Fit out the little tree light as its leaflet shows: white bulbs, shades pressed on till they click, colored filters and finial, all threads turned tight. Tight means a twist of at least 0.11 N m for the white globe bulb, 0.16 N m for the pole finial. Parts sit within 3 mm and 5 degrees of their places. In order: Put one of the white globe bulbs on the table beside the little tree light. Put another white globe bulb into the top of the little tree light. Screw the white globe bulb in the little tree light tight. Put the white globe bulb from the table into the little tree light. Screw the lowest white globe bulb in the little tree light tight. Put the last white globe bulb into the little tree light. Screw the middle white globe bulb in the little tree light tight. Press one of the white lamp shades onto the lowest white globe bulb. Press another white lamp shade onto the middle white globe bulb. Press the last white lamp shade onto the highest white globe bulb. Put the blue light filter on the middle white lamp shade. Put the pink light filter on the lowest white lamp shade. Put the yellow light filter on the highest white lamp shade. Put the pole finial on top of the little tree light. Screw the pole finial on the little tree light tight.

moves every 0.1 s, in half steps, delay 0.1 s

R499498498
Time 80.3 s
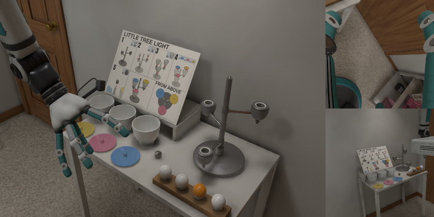C534 R464629391559575470451504413158t500410647i585472647m553573647r447573647l415472647e400485396

B502497500
B507491500
B513482500
B520472500
B526464500
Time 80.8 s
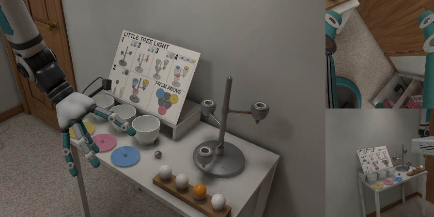C534 R468629391560574470451504413158t500410647i585472647m553573647r447573647l415472647e405485396

B530458500
B534453501
B536450501
B537448500
B537448500
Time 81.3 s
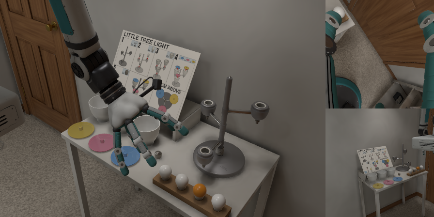C534 R502629393559575470451504413158t500410647i585472647m553573647r447573647l415472647e434485398

B536450500
B534454500
B530459500
B525465500
B519473500
